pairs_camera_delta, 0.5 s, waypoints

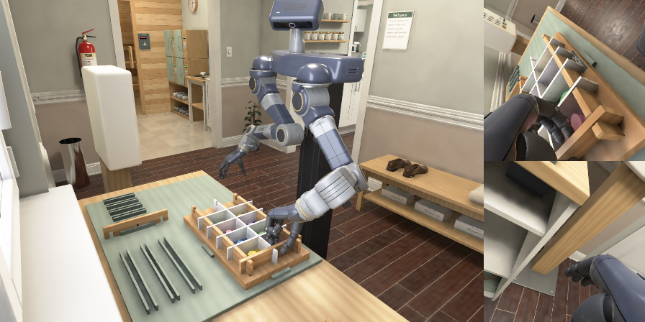R -43 73 1596, 0 93 37, -94 12 -31, 96, tips 15 -12 123, 21 106 124, 4 106 125, -13 107 122, -28 104 102. L 98 223 836, -28 94 18, 54 32 -78, 24, tips 15 -27 125, 24 -66 125, 6 -66 125, -10 -41 65, -21 -39 58. Base. Camera 1448, 1 -93 -37

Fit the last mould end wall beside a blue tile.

R: position x=-1 y=+0 z=+0 rotation rx=-0.2 ry=+0.0 rz=+0.1 thumb thumb_x=+0 thumb_y=+0 thumb_z=+0 | L: position x=-3 y=-20 z=-6 rotation rx=+0.2 ry=-0.4 rz=-0.3 grip=+1 thumb thumb_x=+0 thumb_y=+1 thumb_z=+0 index index_x=+0 index_y=+1 index_z=+0 middle middle_x=+0 middle_y=+0 middle_z=+0 ring ring_x=+0 ring_y=+0 ring_z=+0 little little_x=+0 little_y=+0 little_z=+0 | base forward=+0 left=+0 turn_left=+0.0
